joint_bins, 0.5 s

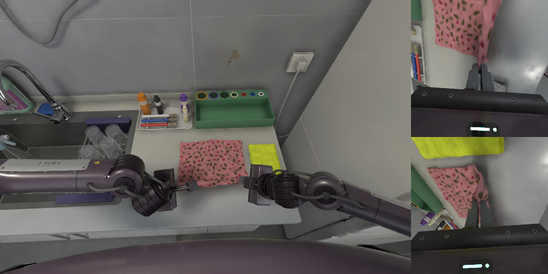R joints 6 66 -51 129 -23 -41 14, 368 -144 92, 46 30 -84, -89 15 -43, 3. L joints 64 45 -106 125 -46 -58 -120, 365 88 92, 46 -12 -88, -89 -6 -45, 4. Torso joints 822. Base. Camera 126 -4 722, 56 -3 -83, -5 -100 0

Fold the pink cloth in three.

112 126 113 120 149 130 106 12 116 123 106 121 156 125 113 13 128 128 128 128
